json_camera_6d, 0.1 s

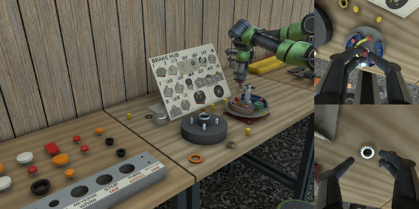R 466 -132 1541, 5 90 43, 39 -41 82, 57, tips 0 -38 145, 12 36 147, -12 36 146. L 381 -117 1265, 2 90 43, 62 -35 70, 3, tips 0 10 145, 12 -15 147, -12 -6 146. Base. Camera 618, -5 -90 -43
{"right": {"position": [0.466, -0.132, 1.541], "rotation": [-0.919, -0.127, 0.374, 0.392, -0.412, 0.822], "gripper": 0.057, "thumb": [0.000, -0.038, 0.145], "index": [0.012, 0.036, 0.147], "middle": [-0.012, 0.036, 0.146]}, "left": {"position": [0.381, -0.117, 1.265], "rotation": [-0.784, -0.256, 0.565, 0.620, -0.351, 0.702], "gripper": 0.003, "thumb": [0.000, 0.010, 0.145], "index": [0.012, -0.015, 0.147], "middle": [-0.012, -0.006, 0.146]}, "base": [0.000, 0.000, 0.000]}

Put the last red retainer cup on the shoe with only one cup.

{"right": {"position": [0.466, -0.132, 1.541], "rotation": [-0.918, -0.127, 0.374, 0.392, -0.412, 0.823], "gripper": 0.058, "thumb": [0.000, -0.038, 0.145], "index": [0.012, 0.037, 0.146], "middle": [-0.012, 0.037, 0.146]}, "left": {"position": [0.418, -0.111, 1.289], "rotation": [-0.358, -0.407, 0.840, 0.934, -0.173, 0.314], "gripper": 0.000, "thumb": [0.000, 0.002, 0.142], "index": [0.012, -0.004, 0.143], "middle": [-0.012, -0.004, 0.145]}, "base": [0.000, 0.000, 0.000]}
